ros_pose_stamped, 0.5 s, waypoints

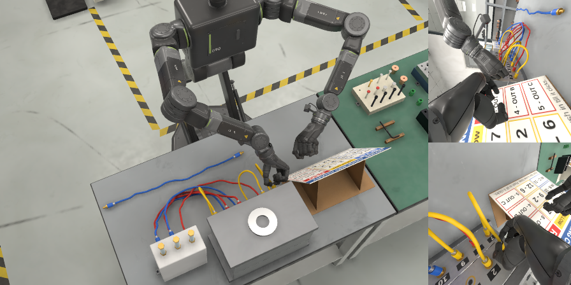R 611 -52 128, 71 -35 -61, -1 86 -50, 0, tips 18 35 106, 19 54 108, 6 43 74, -10 41 66, -21 39 60. L 570 107 159, 71 -18 -68, -1 97 -26, 12, tips 18 -28 106, 17 -66 108, 7 -43 74, -10 -40 66, -21 -39 60. Base. Camera 1173 -534 1745, -45 19 -87, 41 91 -1
right_pose: {position: {x: 0.6108, y: -0.0523, z: 0.1281}, orientation: {x: -0.102, y: 0.892, z: -0.239, w: 0.369}}
right_gripper: {position: 0.0000}
right_thumb: {thumb_x: 0.0183, thumb_y: 0.0354, thumb_z: 0.1059}
right_index: {index_x: 0.0192, index_y: 0.0544, index_z: 0.1079}
right_middle: {middle_x: 0.0064, middle_y: 0.0431, middle_z: 0.0738}
right_ring: {ring_x: -0.0096, ring_y: 0.0406, ring_z: 0.0661}
right_little: {little_x: -0.0211, little_y: 0.0387, little_z: 0.0598}
left_pose: {position: {x: 0.5702, y: 0.1068, z: 0.1586}, orientation: {x: -0.053, y: 0.916, z: -0.121, w: 0.380}}
left_gripper: {position: 0.0120}
left_thumb: {thumb_x: 0.0175, thumb_y: -0.0278, thumb_z: 0.1063}
left_index: {index_x: 0.0173, index_y: -0.0665, index_z: 0.1076}
left_middle: {middle_x: 0.0066, middle_y: -0.0433, middle_z: 0.0740}
left_ring: {ring_x: -0.0096, ring_y: -0.0400, ring_z: 0.0663}
left_little: {little_x: -0.0213, little_y: -0.0394, little_z: 0.0598}
base: {forward: 0.0000, left: 0.0000, turn_left: 0.000}

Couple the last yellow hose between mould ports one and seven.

right_pose: {position: {x: 0.6295, y: -0.0549, z: 0.1309}, orientation: {x: -0.100, y: 0.893, z: -0.240, w: 0.367}}
right_thumb: {thumb_x: 0.0183, thumb_y: 0.0448, thumb_z: 0.1020}
right_index: {index_x: 0.0209, index_y: 0.0444, index_z: 0.1029}
right_middle: {middle_x: 0.0064, middle_y: 0.0430, middle_z: 0.0708}
right_ring: {ring_x: -0.0096, ring_y: 0.0406, ring_z: 0.0631}
right_little: {little_x: -0.0201, little_y: 0.0387, little_z: 0.0568}
left_pose: {position: {x: 0.5692, y: 0.1067, z: 0.1592}, orientation: {x: -0.053, y: 0.916, z: -0.119, w: 0.379}}
left_gripper: {position: 0.0121}
left_thumb: {thumb_x: 0.0171, thumb_y: -0.0278, thumb_z: 0.1078}
left_index: {index_x: 0.0175, index_y: -0.0663, index_z: 0.1077}
left_middle: {middle_x: 0.0066, middle_y: -0.0436, middle_z: 0.0733}
left_ring: {ring_x: -0.0096, ring_y: -0.0401, ring_z: 0.0660}
left_little: {little_x: -0.0212, little_y: -0.0394, little_z: 0.0594}
base: {forward: 0.0001, left: 0.0004, turn_left: 0.000}
